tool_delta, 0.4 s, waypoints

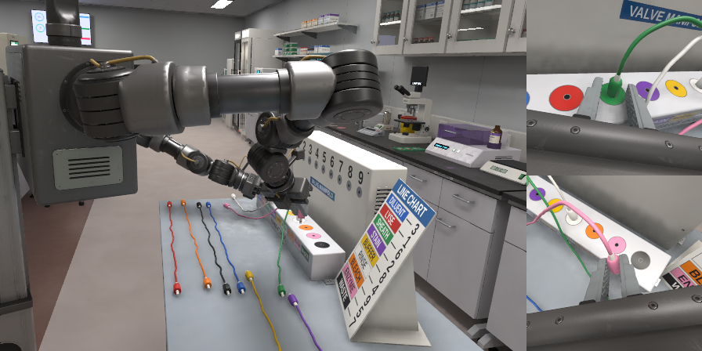R 111 355 1015, 44 72 54, 85 -14 -51, 15. L 71 426 1357, 94 32 -9, -9 0 -100, 32. Base. Camera 519, 1 25 97, 100 -5 0

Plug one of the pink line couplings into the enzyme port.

R526506519493531522485 L500500500500500500500 B500500500
